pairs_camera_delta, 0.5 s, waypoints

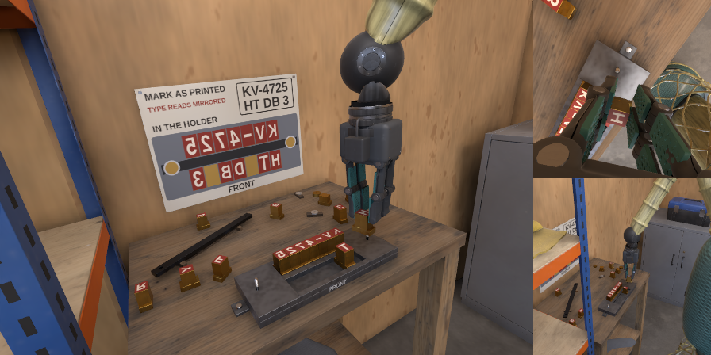R 178 50 454, 11 94 32, 66 17 -73, 23. Base. Camera 316, -11 -94 -32

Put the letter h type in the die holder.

position x=-15 y=+13 z=-9 rotation rx=+1.3 ry=+13.6 rz=+4.8 grip=-23 | base forward=+0 left=+0 turn_left=+0.1
